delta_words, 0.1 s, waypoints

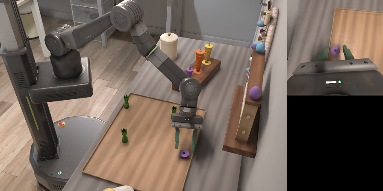R 147 872 736, -8 82 -57, -99 0 13, 50. Base. Camera 934, -1 64 77, 100 1 0

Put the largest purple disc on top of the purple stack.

R right 1 down 10 away 1 tipaway 0 B500500500
